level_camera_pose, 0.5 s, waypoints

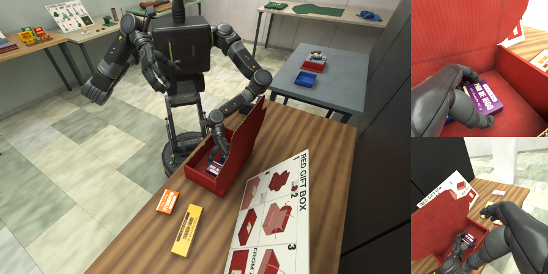R -122 330 626, 74 66 -11, -20 5 -98, 96, tips 15 -12 123, 21 106 124, 4 106 125, -13 107 122, -28 104 102. L 43 688 488, -33 78 -53, -74 14 66, 74, tips 15 -4 125, 22 -89 126, 4 -96 125, -12 -93 121, -27 -88 110. Base. Camera 712, -1 71 70, 100 1 0
R469583406574566489480505402096t500500500i500500500m500500500r500500500l500500500 L511672372467578447426514566074t500500500i500500500m500500500r500500500l500500500 B500500500

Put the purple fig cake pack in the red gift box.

L509657374467578448426513566096t500514499i499485499m500489500r500490500l499487494
